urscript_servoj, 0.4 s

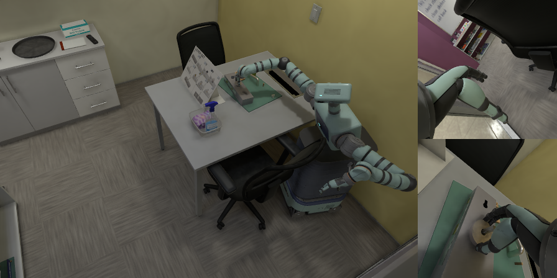R joints 104 94 -90 79 105 -109 140, 559 -598 84, 0 0 -100, -10 -99 0, 47, tips 6 9 104, 22 68 105, 6 70 105. L joints -50 65 94 133 127 -87 39, 326 456 174, 0 0 -100, -100 0 0, 81, tips 13 10 103, 18 -89 104, 3 -89 105. Torso joints 83. Base. Camera 1088 1104 1440, -12 -65 -75, -99 16 2
servoj([1.8084, 1.6444, -1.5784, 1.3749, 1.8278, -1.8995, 2.4394]) # right
rq_move(107) # right
set_thumb([0.006, 0.009, 0.104]) # right
set_index([0.022, 0.068, 0.105]) # right
set_middle([0.006, 0.070, 0.105]) # right
servoj([-0.8678, 1.1306, 1.6397, 2.3282, 2.2167, -1.5235, 0.6749]) # left
rq_move(0) # left
set_thumb([0.013, 0.010, 0.103]) # left
set_index([0.018, -0.089, 0.104]) # left
set_middle([0.003, -0.089, 0.105]) # left
set_torso([0.083])
set_base([0.000, 0.000, 0.0000])

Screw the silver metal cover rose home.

servoj([1.8366, 1.5379, -1.6196, 1.2076, 1.9976, -2.0905, 2.7040]) # right
rq_move(175) # right
set_thumb([0.020, 0.029, 0.102]) # right
set_index([0.019, 0.058, 0.104]) # right
set_middle([0.005, 0.060, 0.104]) # right
servoj([-0.8694, 1.1361, 1.6405, 2.3275, 2.2151, -1.5230, 0.6791]) # left
set_base([0.000, 0.000, 0.0001])
